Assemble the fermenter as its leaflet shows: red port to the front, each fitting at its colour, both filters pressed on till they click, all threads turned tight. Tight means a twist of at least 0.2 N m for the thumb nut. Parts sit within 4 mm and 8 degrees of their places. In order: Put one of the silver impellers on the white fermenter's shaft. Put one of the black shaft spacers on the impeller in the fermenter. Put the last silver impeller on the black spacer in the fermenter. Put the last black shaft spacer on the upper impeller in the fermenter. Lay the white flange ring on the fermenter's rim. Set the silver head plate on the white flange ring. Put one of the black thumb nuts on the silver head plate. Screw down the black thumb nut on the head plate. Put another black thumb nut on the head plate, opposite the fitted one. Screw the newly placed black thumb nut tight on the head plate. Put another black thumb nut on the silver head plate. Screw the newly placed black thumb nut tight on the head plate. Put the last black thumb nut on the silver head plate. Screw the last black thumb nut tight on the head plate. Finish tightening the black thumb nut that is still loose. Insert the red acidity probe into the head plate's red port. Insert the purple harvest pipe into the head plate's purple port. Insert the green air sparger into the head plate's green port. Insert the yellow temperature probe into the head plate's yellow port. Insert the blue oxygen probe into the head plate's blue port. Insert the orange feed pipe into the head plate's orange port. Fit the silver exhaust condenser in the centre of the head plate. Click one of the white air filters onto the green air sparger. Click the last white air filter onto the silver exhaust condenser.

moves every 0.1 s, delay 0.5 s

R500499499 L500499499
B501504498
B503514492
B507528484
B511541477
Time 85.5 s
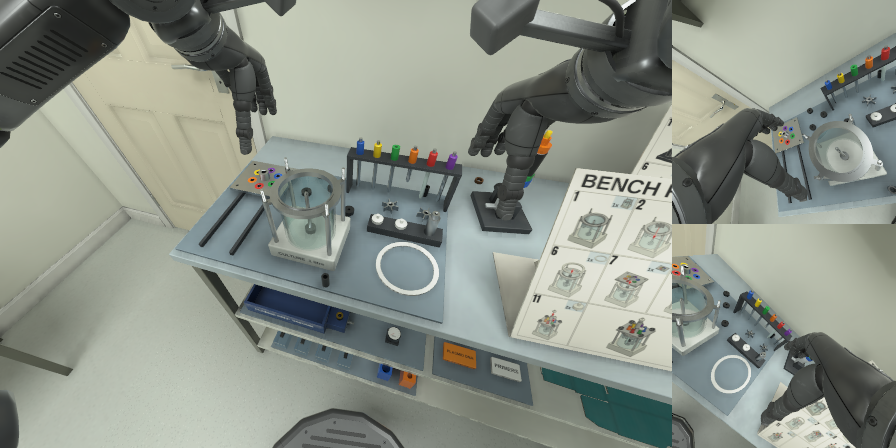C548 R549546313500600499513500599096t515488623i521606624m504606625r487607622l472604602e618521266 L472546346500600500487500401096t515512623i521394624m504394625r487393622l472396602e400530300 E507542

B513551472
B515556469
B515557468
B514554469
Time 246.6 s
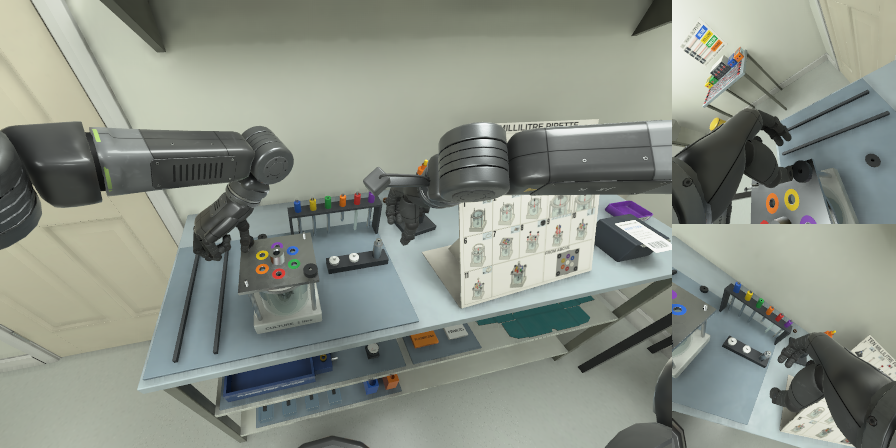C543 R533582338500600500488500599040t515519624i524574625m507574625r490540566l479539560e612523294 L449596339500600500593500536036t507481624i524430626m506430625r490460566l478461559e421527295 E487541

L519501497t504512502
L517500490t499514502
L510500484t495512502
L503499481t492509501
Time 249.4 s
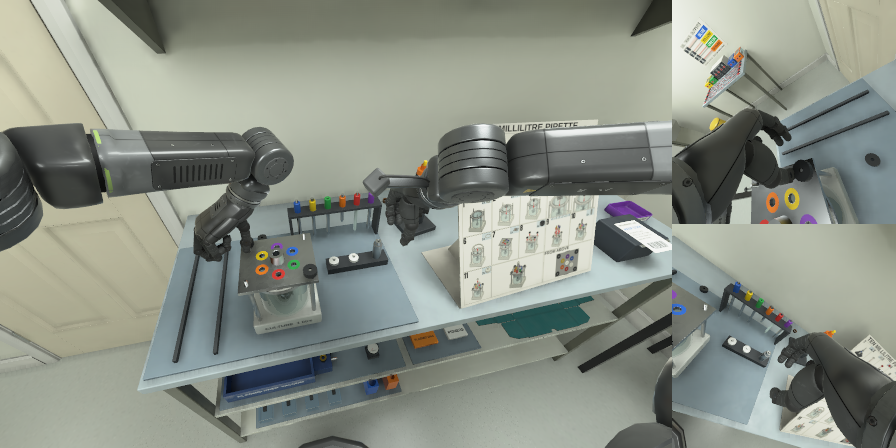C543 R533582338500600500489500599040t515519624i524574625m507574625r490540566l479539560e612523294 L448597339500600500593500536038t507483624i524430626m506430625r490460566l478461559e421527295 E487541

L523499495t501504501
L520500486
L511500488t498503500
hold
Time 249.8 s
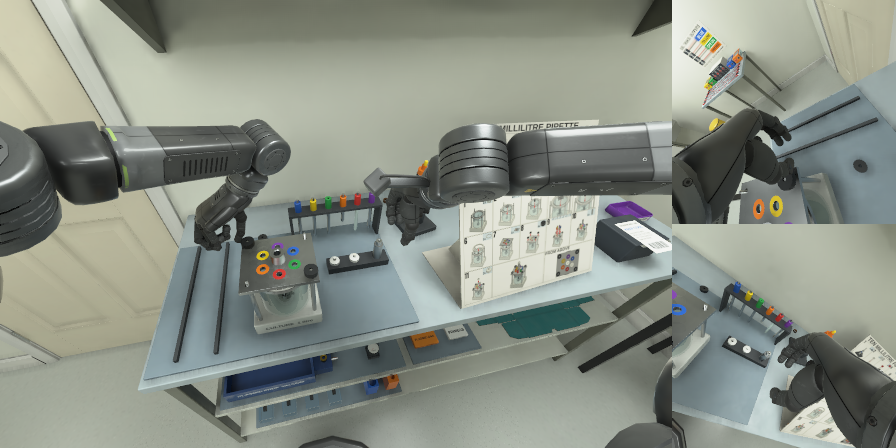C543 R533582338500600500489500599040t515519624i524574625m507574625r490540566l479539560e613523293 L448597346500600499593500536026t513471623i524430626m506430625r490460566l478461559e425529296 E487541

L499499498
hold
hold
L495498491
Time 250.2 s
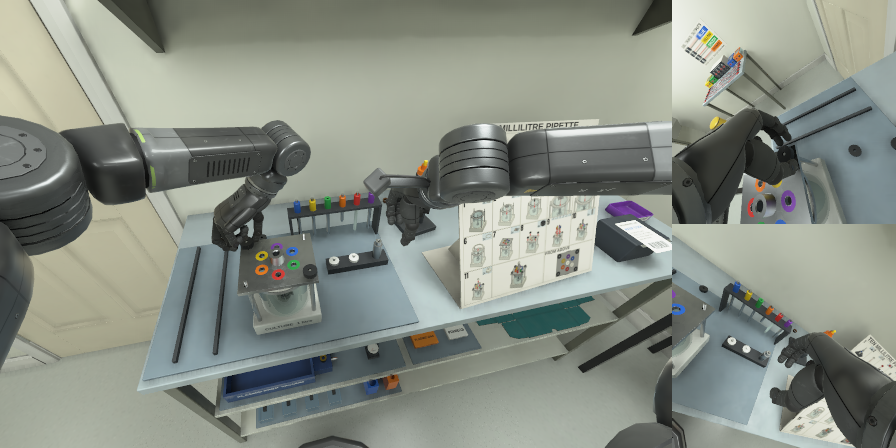C543 R533582338500600500489500599040t515519624i524574625m507574625r490540566l479539560e612523293 L456597345500600500593501536030t516475624i524430626m506430625r490460566l478461559e430530297 E487541

L491497483
L486497482e481492493
L484498486t500497500e483493493
L482499493t501494500e488495495
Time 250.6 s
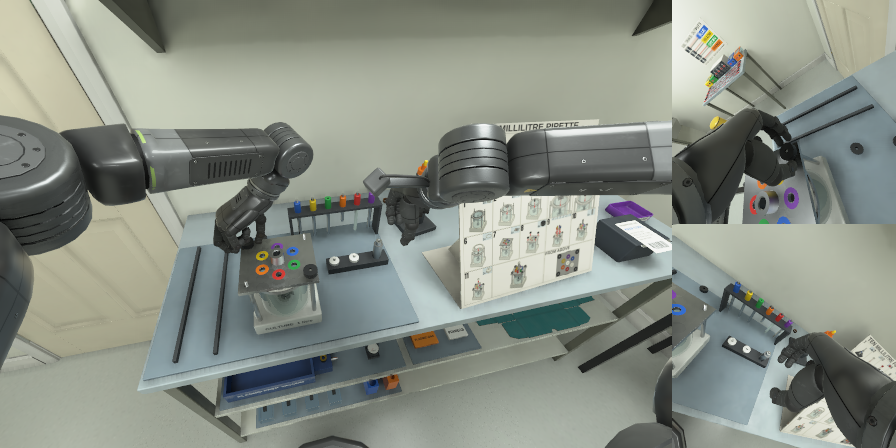C543 R533582338500600500488500599040t515519624i524574625m507574625r490540566l479539560e612523293 L456597344500600500593501536031t515476624i524430626m506430625r490460566l478461559e430530297 E487541

L482499501t502493500
L485499508t504493500
L489499514t505494500
L497500518t506498500
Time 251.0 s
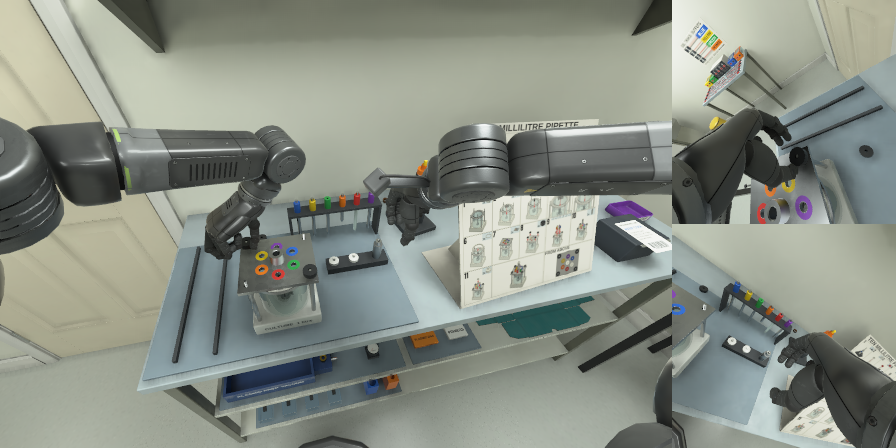C543 R533582338500600500489500599040t515519624i524574625m507574625r490540566l479539560e612523293 L453596339500600500593500536036t514481625i524430626m506430625r490460566l478461559e425528296 E487541

L504500519t506501500
L513500516t503503500
L519500509t501505501
L521500497t498504500
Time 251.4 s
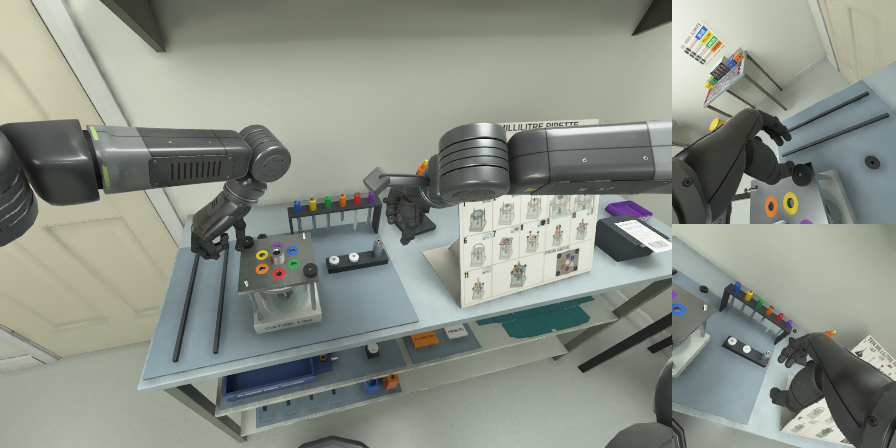C543 R533582338500600500488500599040t515519624i524574625m507574625r490540566l479539560e612523294 L447596341500600500593500536027t512472624i524430626m506430625r490460566l478461559e422527295 E487541

L518500488
L510500488t498502500
hold
Lt499500500
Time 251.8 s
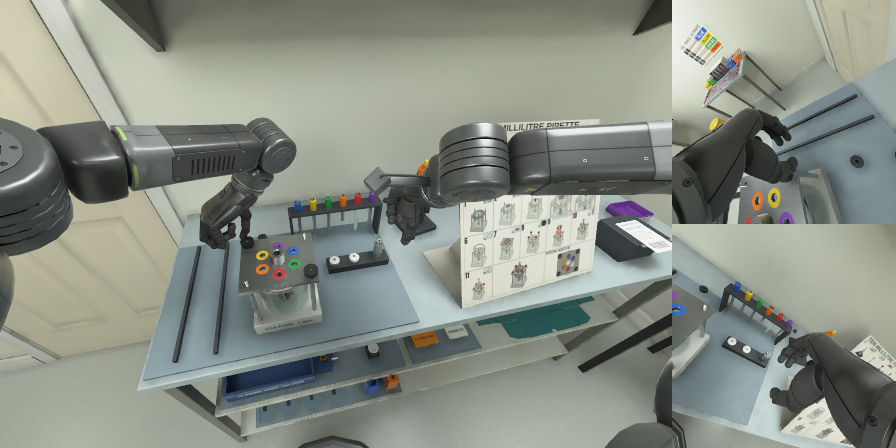C543 R533582338500600500489500599040t515519624i524574625m507574625r490540566l479539560e613523293 L450596347500600499593500536028t518473624i524430626m506430625r490460566l478461559e427529296 E487541

hold
L500499499
hold
hold
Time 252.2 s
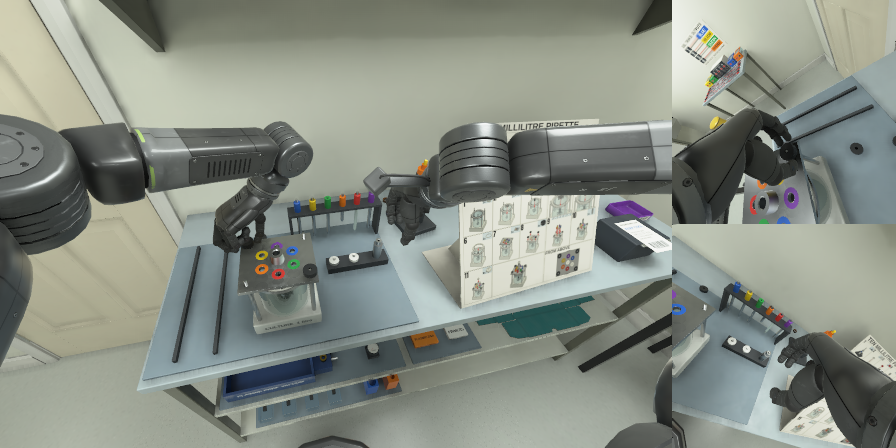C543 R533582338500600500489500599040t515519624i524574625m507574625r490540566l479539560e612523293 L456597344499600500593501536031t516476624i524430626m506430625r490460566l478461559e430529297 E487541

L500499498
hold
L500499499
hold
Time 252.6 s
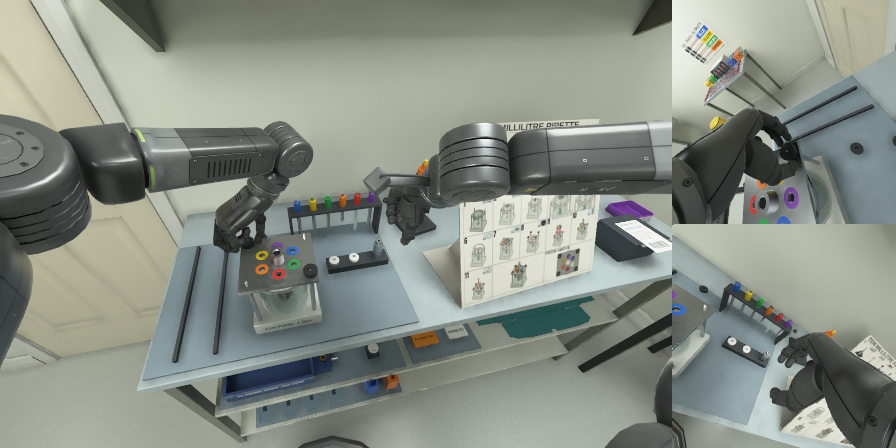C543 R533582338500600500489500599040t515519624i524574625m507574625r490540566l479539560e612523293 L457597344500600500593500536031t515476624i524430626m506430625r490460566l478461559e430529297 E487541

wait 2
L499499499500486500500e509499501
L499499499500472500500e515501502
L500498500500466500500
L500500498500469500500e520498503
L499500498500476500500e524485498
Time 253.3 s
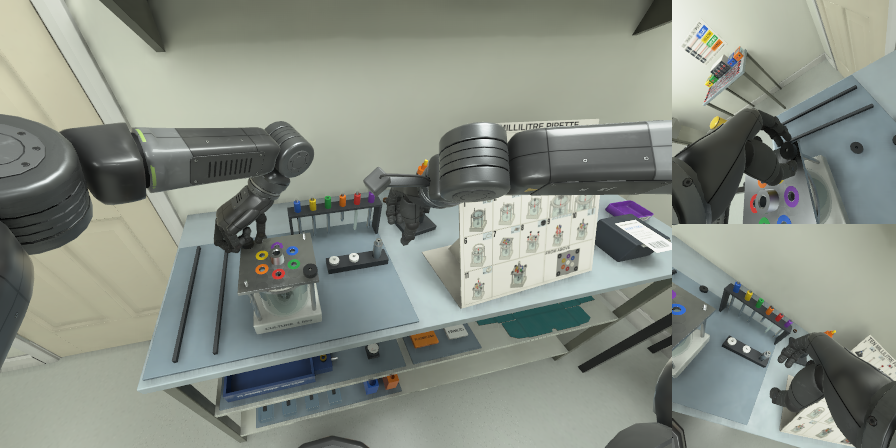C543 R533582338500600500489500599040t515519624i524574625m507574625r490540566l479539560e612523293 L457597344500600500593500536031t515476624i524430626m506430625r490460566l478461559e431530297 E487541

L499498499501486500500
hold
L499499499
hold
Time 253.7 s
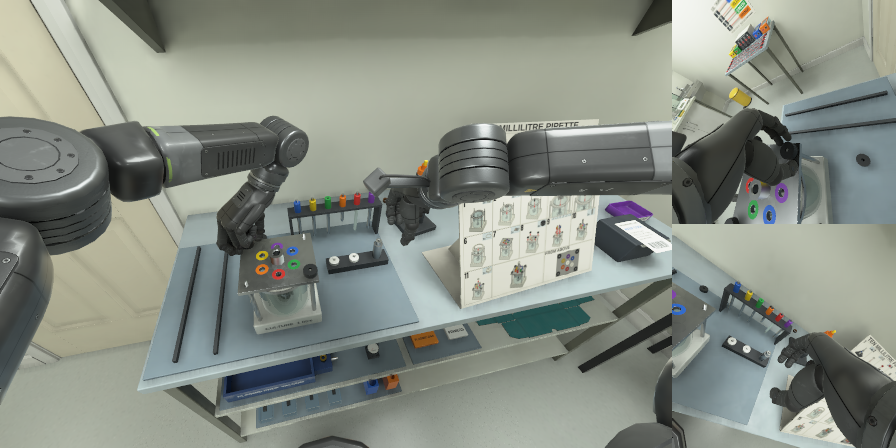C543 R533582338500600500489500599040t515519624i524574625m507574625r490540566l479539560e612523293 L457597344500600499575501566031t515476624i524430626m506430625r490460566l478461559e435531298 E487541

Lt500499500i499503500m500501500
L499499499500502500500t500493500i499508500m500507500
L499499498500504500500t500489500i500509500m500512500
L500498498500505500500t500493499i500504499m500503499e497501500
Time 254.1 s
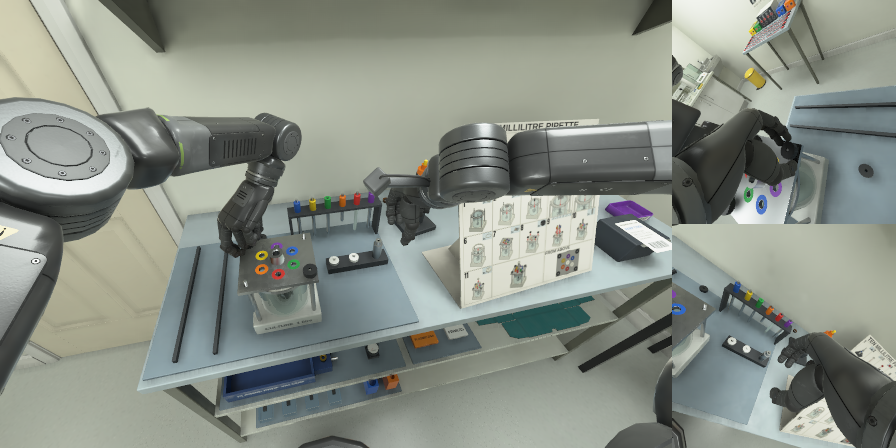C543 R533582338500600500489500599040t515519624i524574625m507574625r490540566l479539560e612523293 L457597344500600500562500578031t515476624i524430626m506430625r490460566l478461559e441527298 E487541

L499499499500505500500t502483495i499509497m500506497r500500498l501500498e497502500
L499499499500510500500t503471488i497515494m500510494r500500497e495502500
L499499498500516500500t503468486i497517493m500512494l501499497e492501500
L499498498500525500500i497519493m499513495r500500497e485499497
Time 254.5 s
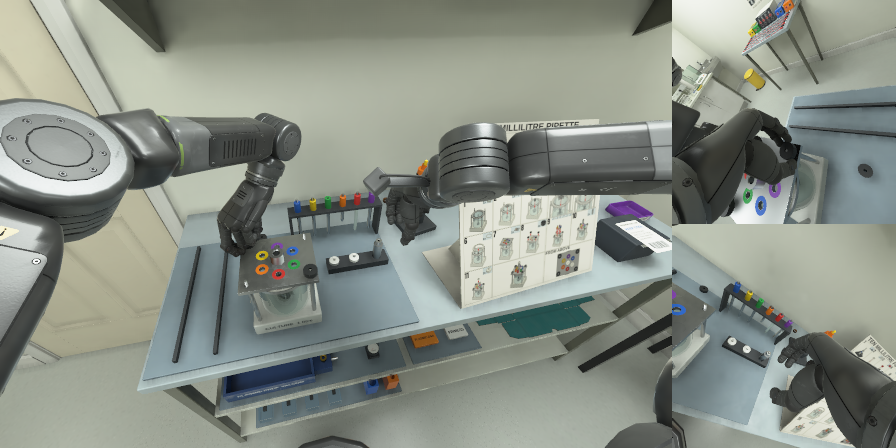C543 R533582338500600500489500599040t515519624i524574625m507574625r490540566l479539560e612523293 L457597344500600499564501577023t515473624i523435626m506434625r490460566l478461559e441527298 E487541

L498498498501534500500t502476491i498516495m499509497r500500497l501500498
L498498499501543500500t503473489i498518494m499511496l500500498
L499498499500549500500t503476491i498516495m500509497r500500497l500500498
L499498499500552500500t504472489i497517494m500510496l500500498
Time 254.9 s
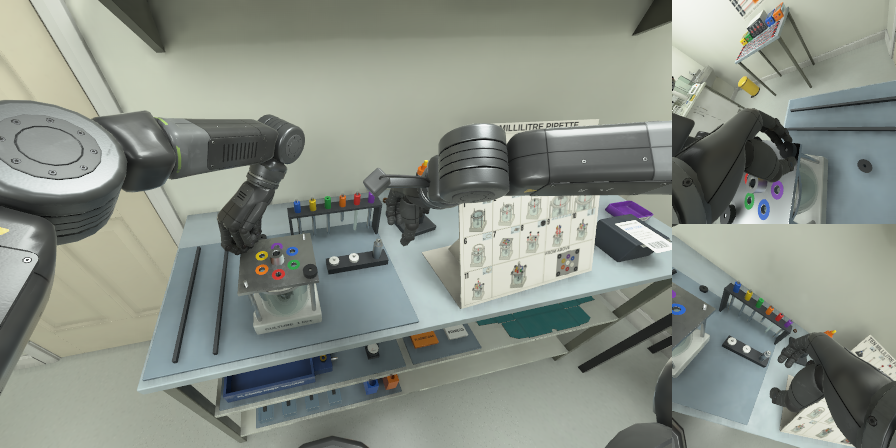C543 R533582338500600500489500599040t515519624i524574625m507574625r490540566l479539560e612523293 L457597344500600499572501570017t515469624i524436626m506438624r490460564l479461557e440527298 E487541

L499499499500552499500t504469486i497519493m500512494r500499497l500499498e468489488
L499499499500552499500t504468486i497520493m500513494l500499498
L500498500500553500500r500499498
L500498500500553500500r500499498l500499499
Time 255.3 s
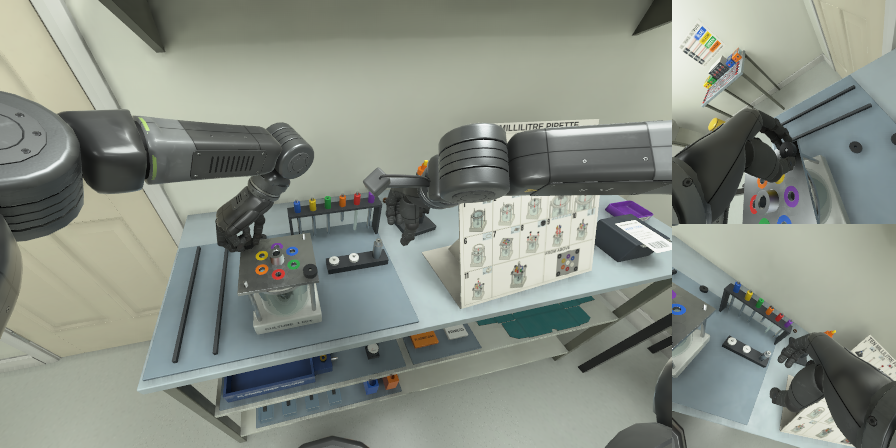C543 R533582338500600500488500599040t515519624i524574625m507574625r490540566l479539560e612523293 L457597344500600500596500527017t515469624i524436625m506439624r490460561l479460555e433524296 E487541

L501498499500553500500t505469486i497518493m499512494l500499499
L501498499500553499500t505476491i498514495m499508496r499499499e457502476
L501499499500553499500t505477492r499499499
L501498499500552499500e463506475
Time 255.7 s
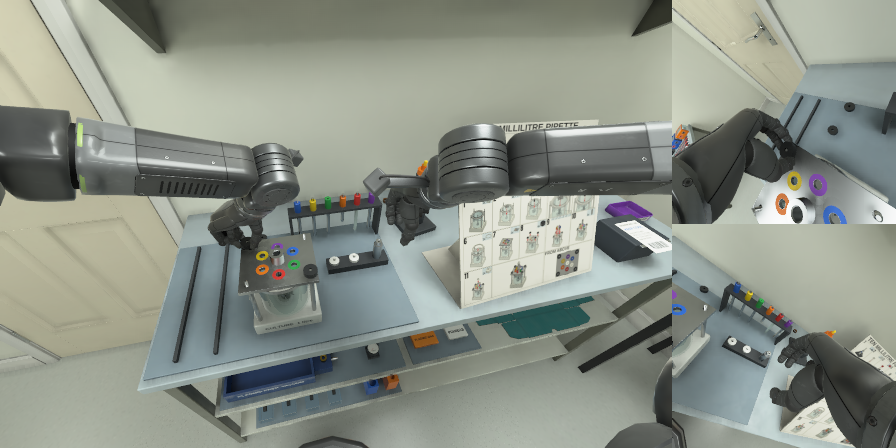C543 R533582338500600500488500599040t515519624i524574625m507574625r490540566l479539560e612523294 L457597344500600500585500447016t514469624i524436626m506439624r490459557l478459552e418519290 E487541

L501499498500553499500m500508497
L502498498500548499500r500499500
L502498498501542499500t504474489i497517494m500509496e482509487
L502498498501537499500t504471487i497519493m500511495
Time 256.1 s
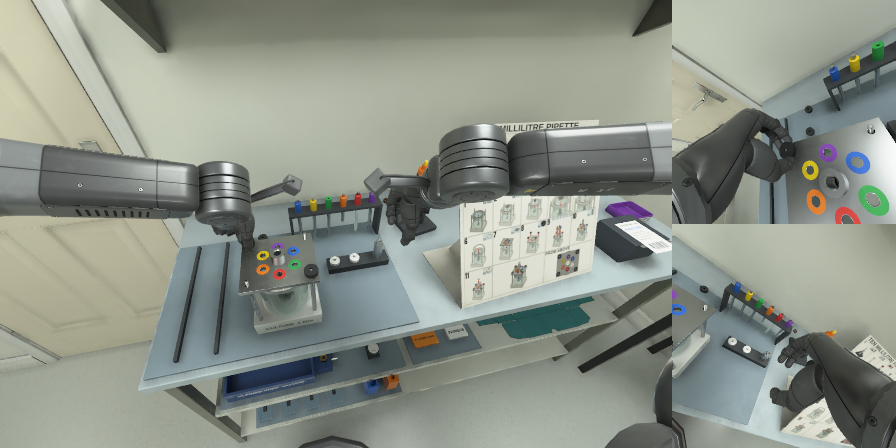C543 R533582338500600500488500599040t515519624i524574625m507574625r490540566l479539560e613523293 L457597344499600499529499404017t514469624i524436626m505438624r490458556l478458551e402519282 E487541

L502498498500535499500t504467485i497521492m500512494
L502498499500535500500t502468486e487536500
L502498499500535500500e488549505
L501498498499535499500m501511495e495549507
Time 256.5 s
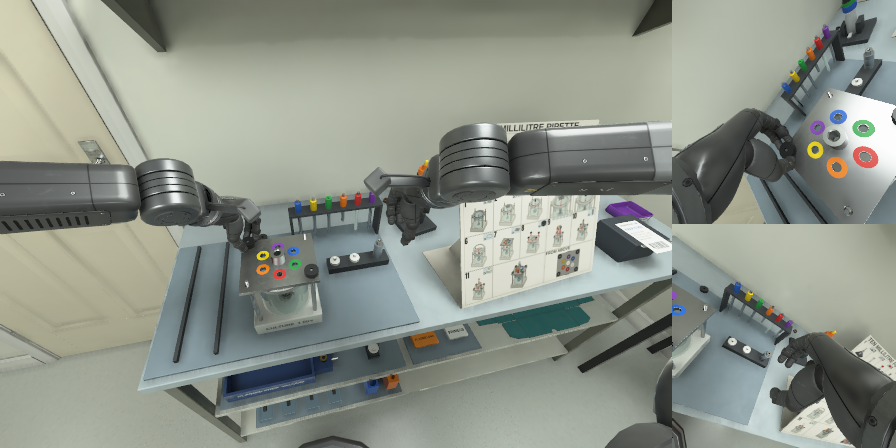C543 R533582338500600500488500599040t515519624i524574625m507574625r490540566l479539560e613523293 L457597344499600499470499405017t516469624i524436626m505439624r490457556l478458551e392522275 E487541

L501498498499535499500
L502499497499536500500
L502499497500537500500
L501498497500536500500t497468485
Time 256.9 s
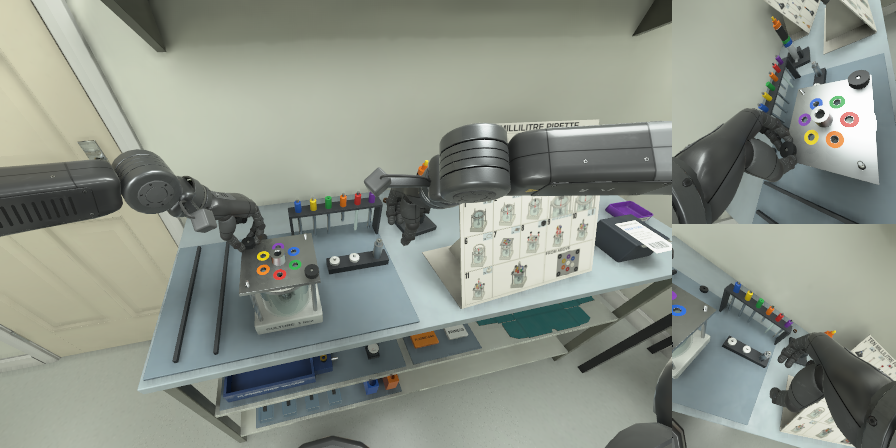C543 R533582338500600500489500599040t515519624i524574625m507574625r490540566l479539560e613523293 L457597344499600500429500430015t518469624i525437626m505440624r490457556l478458551e387529273 E487541

L501498496500536500500
L501498496499530500500m500509496
L501498496499522500500
L500498496499516501500t494468486
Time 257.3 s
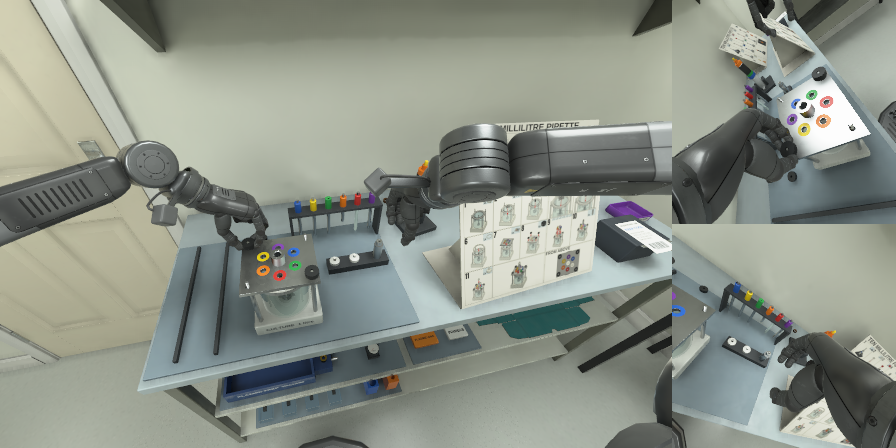C543 R533582338500600500489500599040t515519624i524574625m507574625r490540566l479539560e613523293 L457597344500600500405500470015t520469624i525436626m506440624r490457556l478458551e387544276 E487541

L500498496500514501500e512497509
L499499498500497500500t492468486e498500498
hold
Lt491468485m500507497
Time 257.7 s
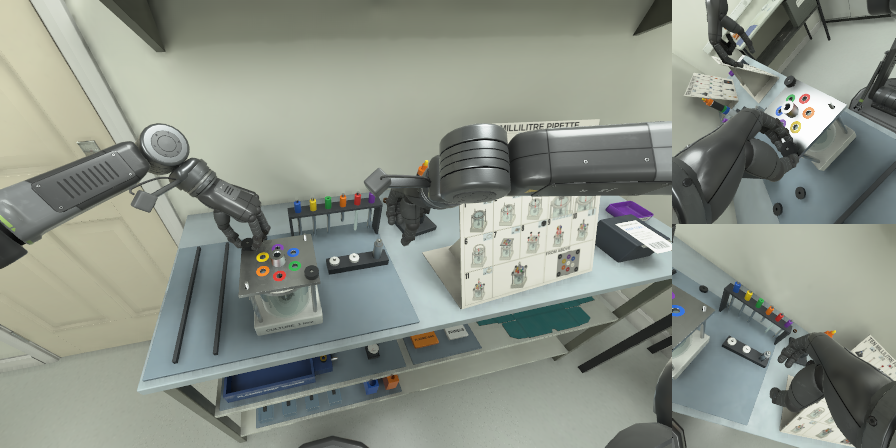C543 R533582338500600500489500599040t515519624i524574625m507574625r490540566l479539560e613523293 L457597344501600500401501512015t522468624i525436626m506441623r490457556l478458551e395549283 E487541

hold
hold
L500498498500505500500t492469485m500509495
L500498499500509500500
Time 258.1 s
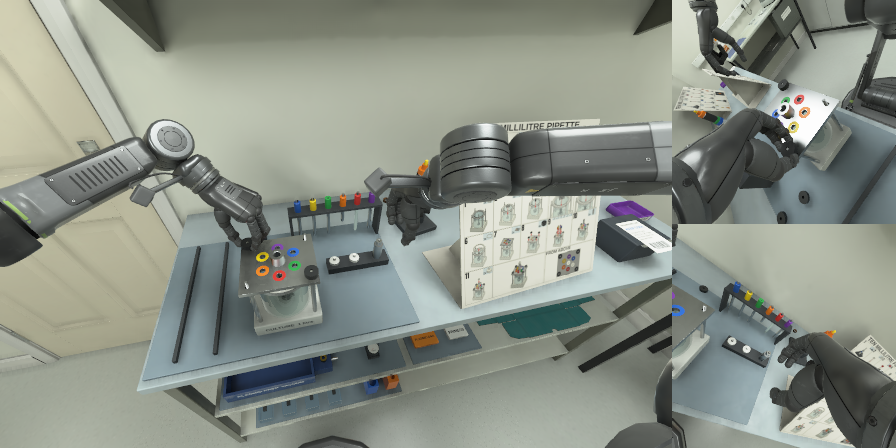C543 R533582338500600500489500599040t515519624i524574625m507574625r490540566l479539560e613523293 L457597345501600500402501518015t521468624i525436626m506441624r490457556l478458551e397549285 E487541

L500499499500512500500
L500498499500511500500
L500498498500508500500t491469486m501509496
hold
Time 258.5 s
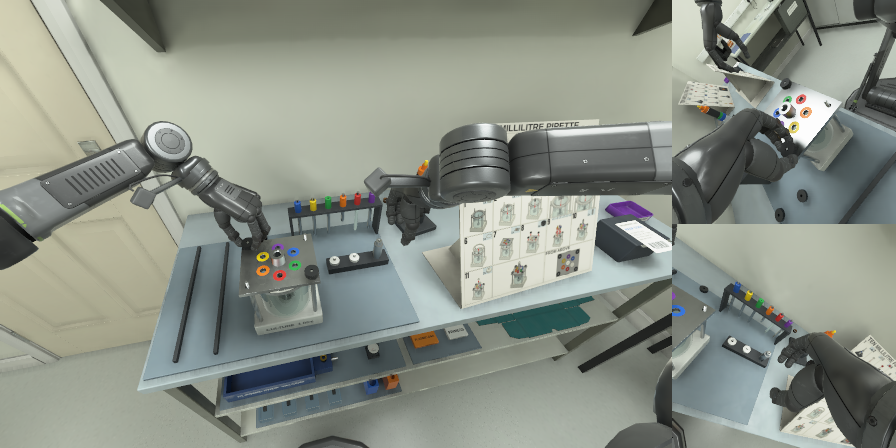C543 R533582338500600500489500599040t515519624i524574625m507574625r490540566l479539560e613523293 L457597345501600500401501516015t520468624i525436626m505440624r490457556l478458551e396550285 E487541

Lt490469486
hold
hold
Lt495484494i498511496m501505498
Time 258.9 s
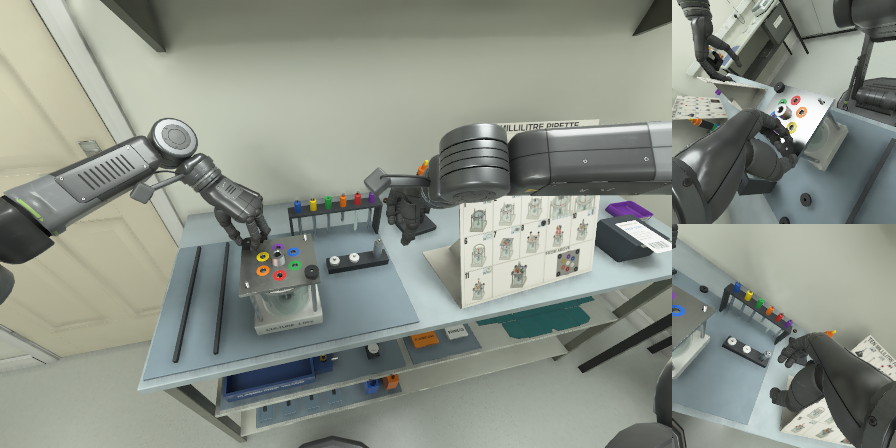C543 R533582338500600500489500599040t515519624i524574625m507574625r490540566l479539560e613523293 L457597345501600500404501529015t520468624i525436626m505441624r490457556l478458551e400550287 E487541

Lt501500500i500500501m500501500
Lt500501500i500499500m500499500
Lt499501500i500499500m500498500
L499499498t498501499i500498499m500497499
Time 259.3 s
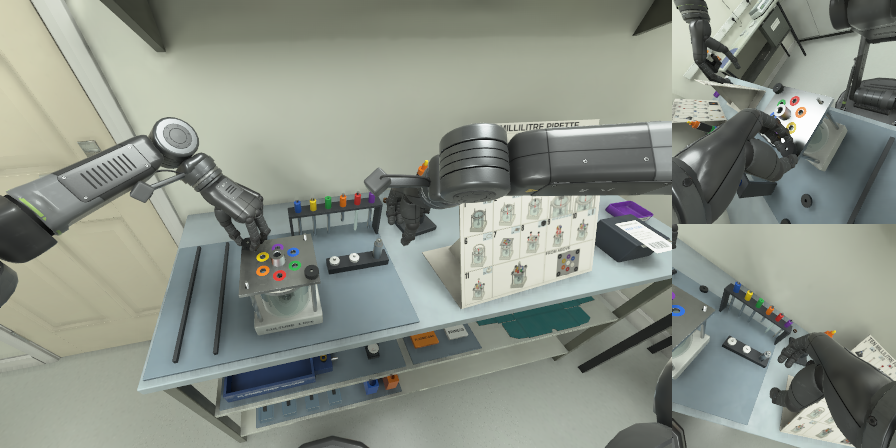C543 R533582338500600500489500599040t515519624i524574625m507574625r490540566l479539560e613523293 L457597345501600500405501531015t520468624i525436626m505440624r490457556l478458551e400550287 E487541

Lt498502500i500497500m500497500
Lt497506500i499495500m500492501r500502503l500501503
Lt496506500i499497499m501490501r500503504
Lt496504500i499499499m501492501r500502507l501502506
Li499500500m501498501l500501503
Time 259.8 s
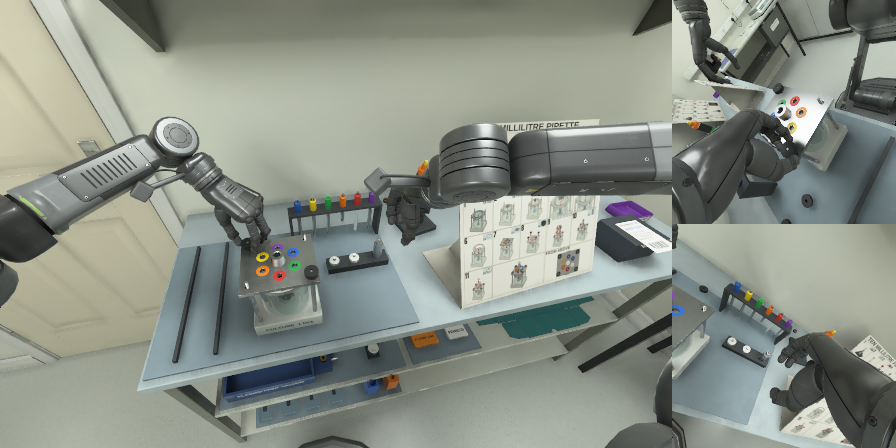C543 R533582338500600500489500599040t515519624i524574625m507574625r490540566l479539560e613523293 L457597345501600500405501531020t521471624i526434626m505439624r490457556l478458551e400550287 E487541

Lt498499500r500501503l500500503
Lm500502500r500500502l500500502
Lm500501500r500500502
Lr500500502
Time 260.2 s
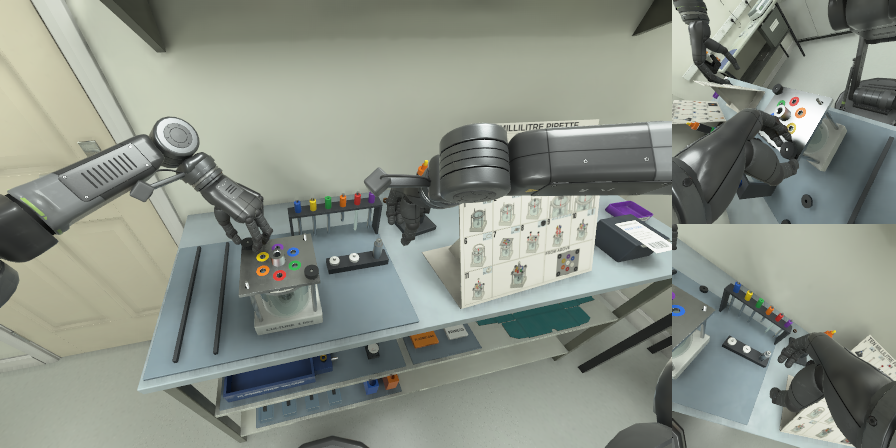C543 R533582338500600500489500599040t515519624i524574625m507574625r490540566l479539560e613523293 L457597345501600500405501532032t517476624i525430625m505430625r490459559l478459554e400550288 E487541

Lr500500502l501500501
L499499499501497500500t500502501i500499500m500498500
L499499499500481500500
L499499499500463500500t500502500l500501501e472495479
L499499498500452500500i500499500
L499498497500450499500
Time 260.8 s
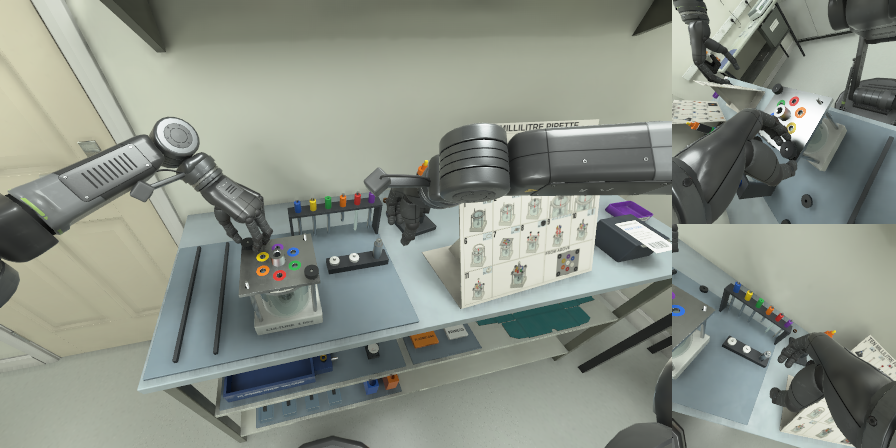C543 R533582338500600500489500599040t515519624i524574625m507574625r490540566l479539560e613523293 L457597345501600500405501532031t515476624i524430626m506430625r490460565l478460558e400550288 E487541

L500497497500452499500e477478476
L500498498500454499500e485468481
L501498499500458500500
L501498499500460499500
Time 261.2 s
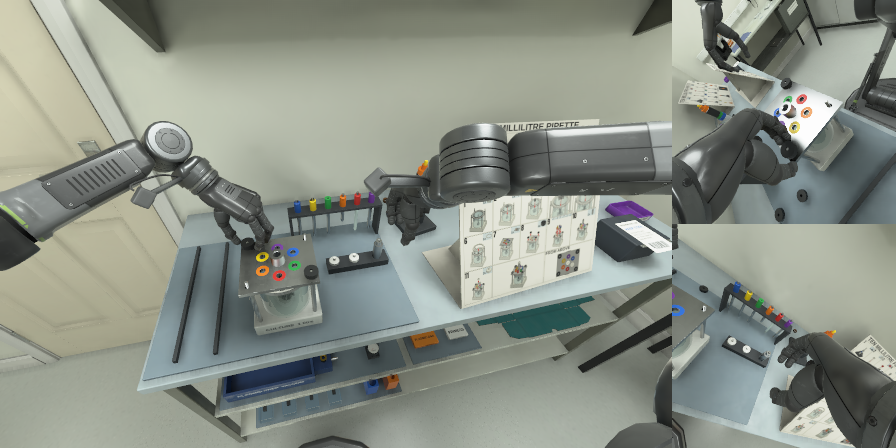C543 R533582338500600500488500599040t515519624i524574625m507574625r490540566l479539560e613523293 L457597345500600500400500508034t515478625i524429626m506428625r490460566l479460559e395550284 E487541

L501499498500462500500e501485498
L500499498500459500500e503500504
L500498499500457500500
L499497500501468499500
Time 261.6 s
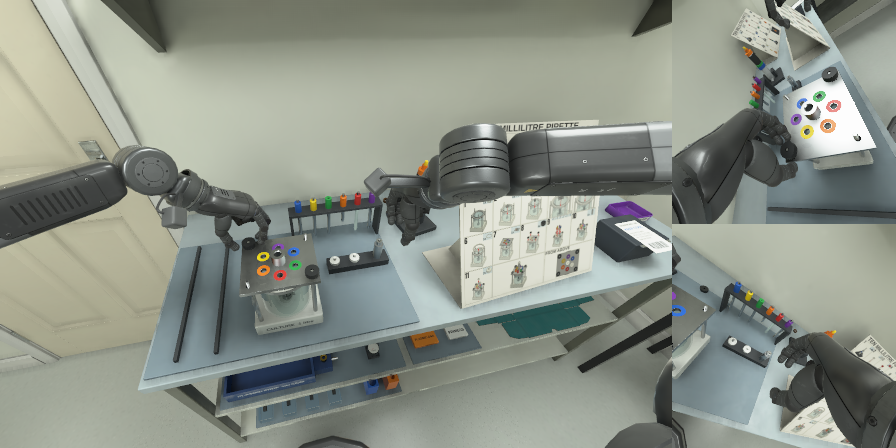C543 R533582338500600500489500599040t515519624i524574625m507574625r490540566l479539560e613523294 L457597345500600500416500445035t515478624i524428626m506428625r490460566l478461560e386542275 E487541

L500498500501484500500
hold
hold
hold
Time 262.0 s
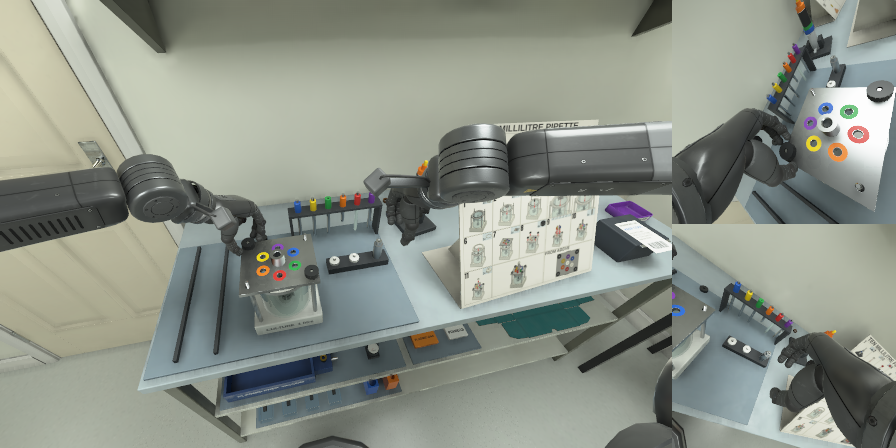C543 R533582338500600500489500599040t515519624i524574625m507574625r490540566l479539560e613523294 L457597344500600499457500410035t515478624i524428626m506428625r490460566l478461560e385535274 E487541

hold
L498488504t500502500i500499500m500499500
L497480513t500507500i500493500m500493500
L493486530500498500500t500509500i500491500m500491500
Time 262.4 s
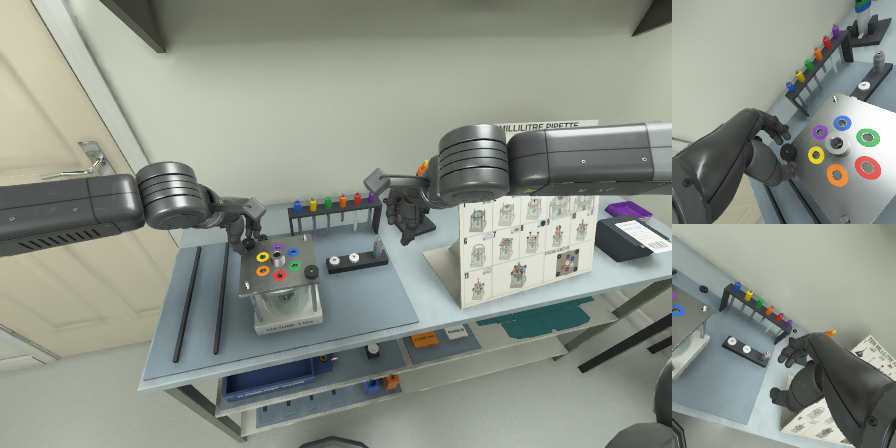C543 R533582338500600500489500599040t515519624i524574625m507574625r490540566l479539560e613523294 L457597345501600501485501401035t515478624i524428626m506428625r490460566l478461560e388536276 E487541

L490501545500496500500e518503518
L488511554500495500500e523508523
L488516555500496500500e526513524
L488522552500495500500e527518523
L489529548501495500500e530522524
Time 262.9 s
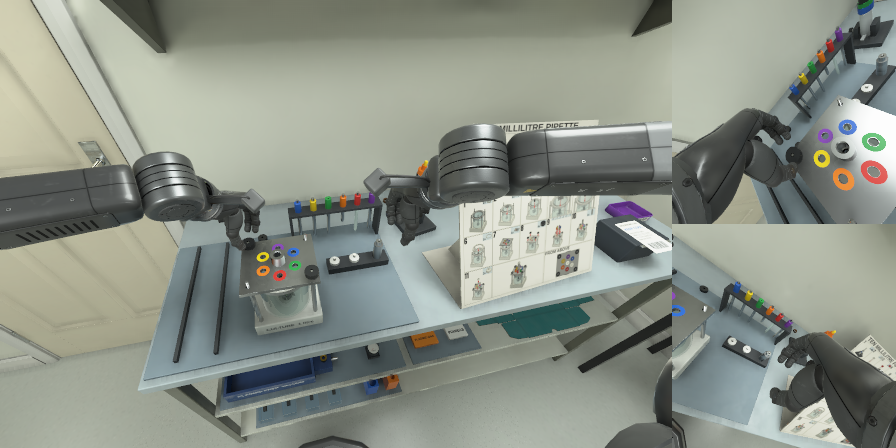C543 R533582338500600500489500599040t515519624i524574625m507574625r490540566l479539560e613523294 L457593347501600501485501401039t515480624i524426626m506426626r490460566l478461560e388534276 E487541

L491537540501495501500
L492546532501495501500
L494552523501496500500
L496554515501496500500
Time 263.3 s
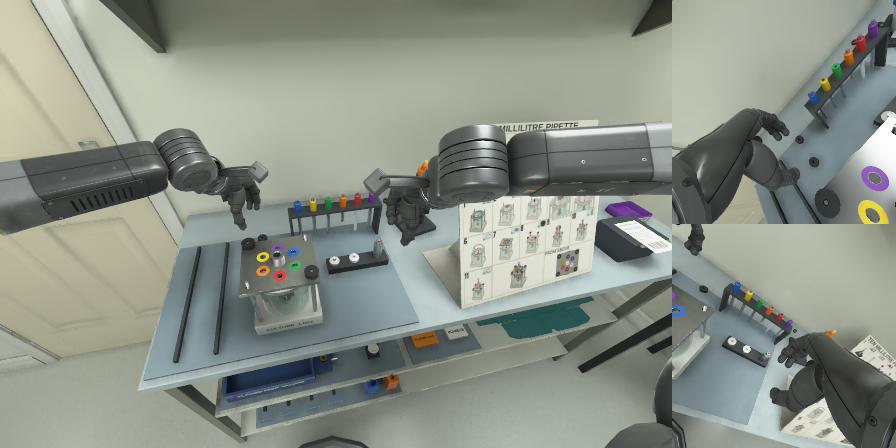C543 R533582338500600500489500599040t515519624i524574625m507574625r490540566l479539560e613523293 L453596367500600499490499400053t515487624i524419626m506419625r490460566l478461560e397537284 E487541

L497548508501496501500
L498539503e515521504
L499523500
hold
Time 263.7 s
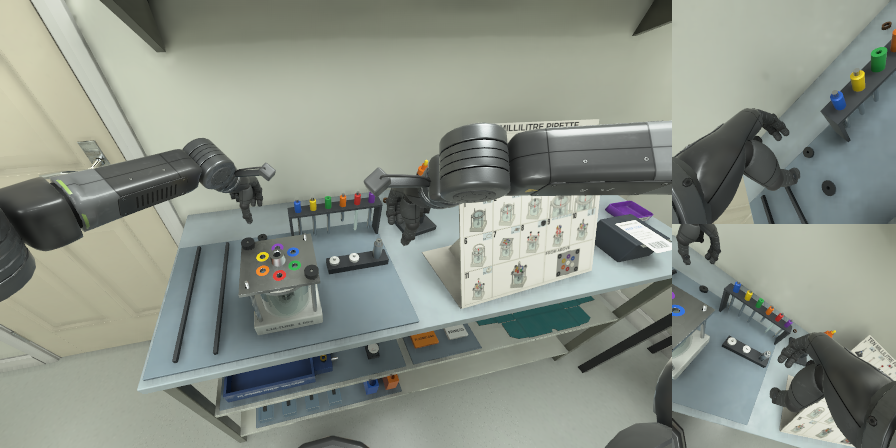C543 R533582338500600500489500599040t515519624i524574625m507574625r490540566l479539560e613523293 L449613385500600499498499400053t515487624i524419626m506419625r490460566l478461560e411550294 E487541

hold
hold
L501508498t500493500i500506500m500506500
L503516497501499499500t500488500i500511500m500511500
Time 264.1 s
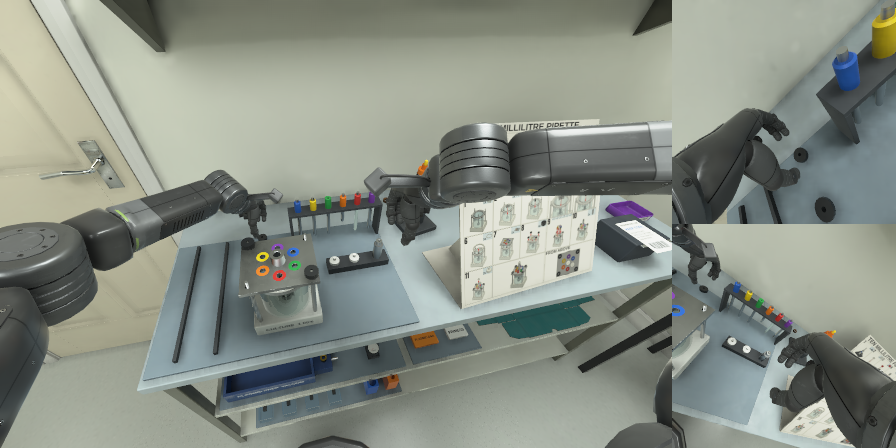C543 R533582338500600500489500599040t515519624i524574625m507574625r490540566l479539560e613523293 L448629388500600499502499400053t515487624i524419626m506419625r490460566l478461560e417559295 E487541

L503520497t500487500i500512500m500512500
L501516498t500489500i500513500m500513500
L500510499500500500500t500490500m500511500
Lt500492500i500507499m500506499
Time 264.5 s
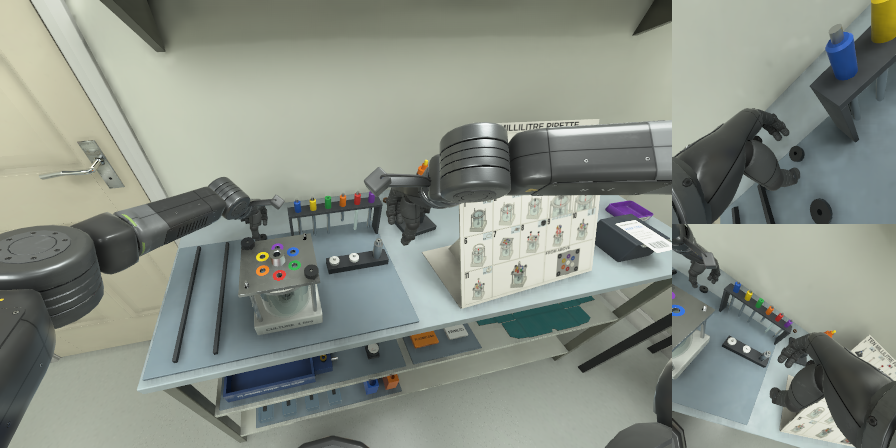C543 R533582338500600500489500599040t515519624i524574625m507574625r490540566l479539560e613523293 L448632388499600499502499400053t515487624i524419626m506419625r490460566l478461560e417560295 E487541

Lt500501499i500502499m500501499
Lt501494498i499503499m500503498r500500499l501500499
Lt501488496i499506498m500506497r500500497l501500497
Lt502484496i499507498m500507497
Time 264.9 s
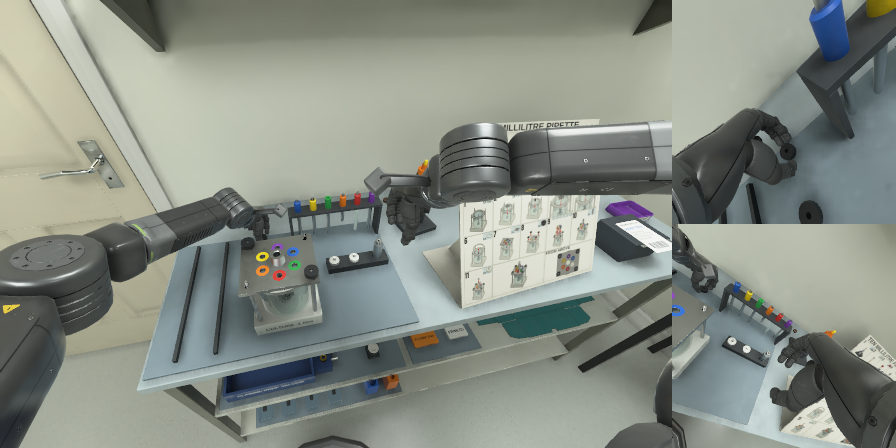C543 R533582338500600500489500599040t515519624i524574625m507574625r490540566l479539560e613523293 L449638388500600500503500400027t515474624i524432626m506432626r490460566l478461560e419564295 E487541

Lt501486496r500500497l501500497
Lt501491498i499504499m500506499r500500497l501499497
hold
Lr500500497l500500498
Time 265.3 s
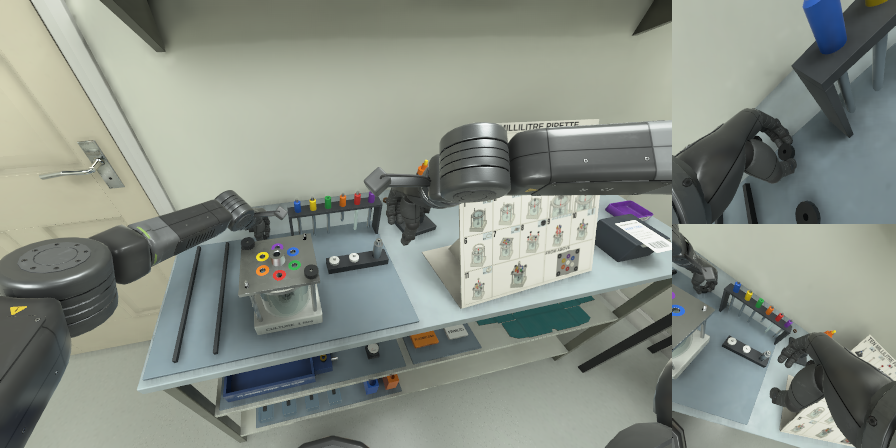C543 R533582338500600500489500599040t515519624i524574625m507574625r490540566l479539560e613523293 L449640388500600500503500400021t515473624i524437625m506436625r490460566l479461560e419565295 E487541

Li499505499r500500497l500500498
L499492498
L499480498500498500500
L499464498500494500500r500499498l500499498
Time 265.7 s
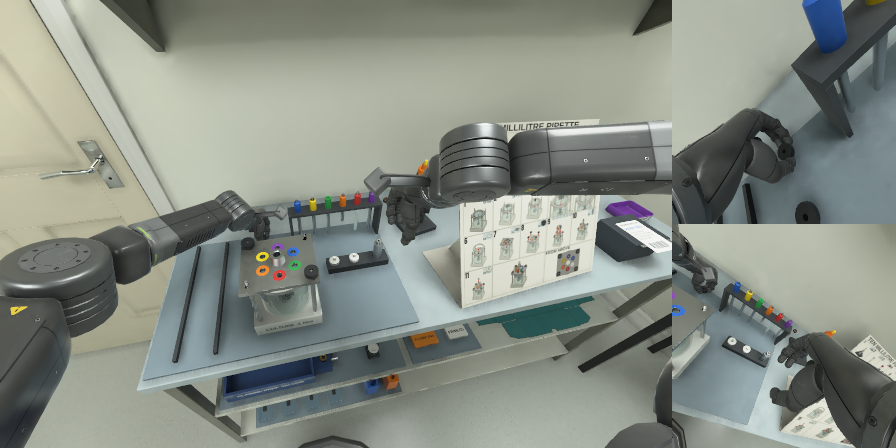C543 R533582338500600500488500599040t515519624i524574625m507574625r490540566l479539560e613523293 L450640388500600500503500400019t515471624i524438625m506436625r490460562l479461556e420565295 E487541

L501453497500488500500e495469502
L501448495500483500500t501489497m499506497e497465502
L501446493500481500500t501488497m499507497r500499499l500499499e499465501
L501448489500481500500t501486496i499506498m500508497e499468500
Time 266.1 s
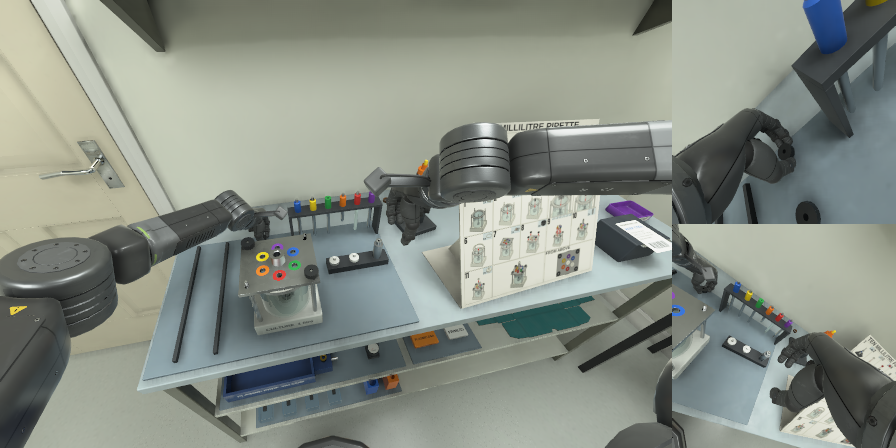C543 R533582338500600500489500599040t515519624i524574625m507574625r490540566l479539560e613523293 L449639388500600500503500400019t515471624i524438625m506436626r490460559l479460553e419564295 E487541

L502450487500481500500r500498499e500469498
L503454482499480500500t501484496i499508498m500509497e502471498
L504456478499480500500i499507498e502471497
L505460474499480500500
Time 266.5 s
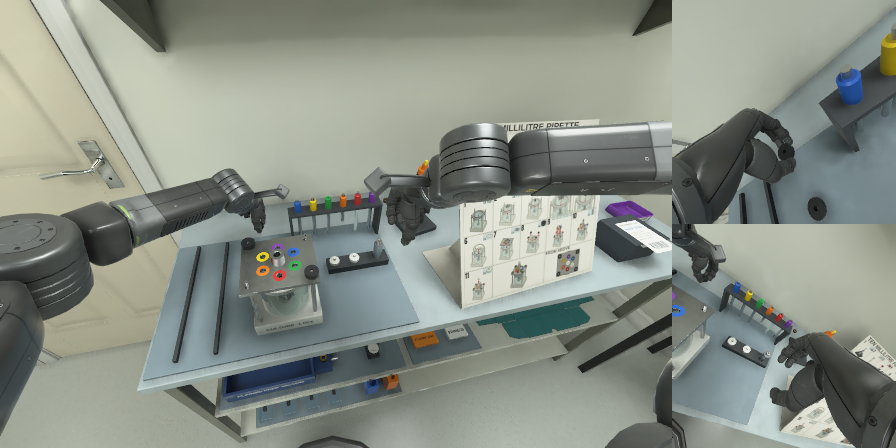C543 R533582338500600500489500599040t515519624i524574625m507574625r490540566l479539560e613523293 L450623387500600500517500401019t515471624i524438625m506436626r490460557l478459551e416553296 E487541

L505468472499481500500
L505473469499480500500
L506479466499480500500
L507484462499480500500
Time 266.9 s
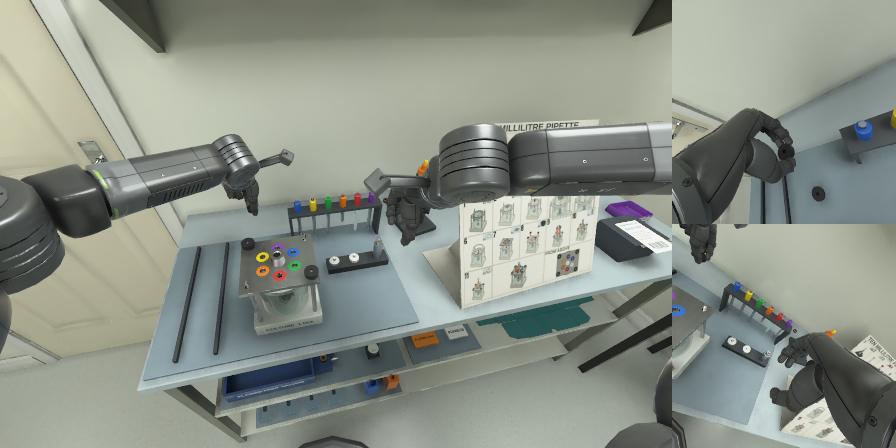C543 R533582338500600500489500599040t515519624i524574625m507574625r490540566l479539560e613523293 L450603383500600501543500410018t515471624i524439625m507436626r490458556l478459551e416541295 E487541

L508488457499480500500e500486496
L509492453499480500500e500487496
L509496450499481500500e499489496
L509500451499481500500e504484496
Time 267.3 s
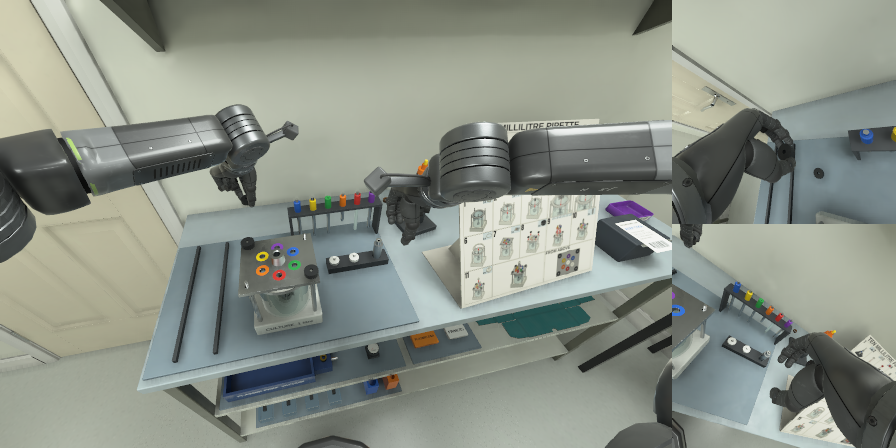C543 R533582338500600500489500599040t515519624i524574625m507574625r490540566l479539560e613523293 L452590372500600501565500424018t514471624i524439625m506437626r490458556l478459551e416531293 E487541

L508501454499480500500e509477495
L507502461499480500500e512480497
L506503465499480500500e510490500
L507504465499483499500e509490499
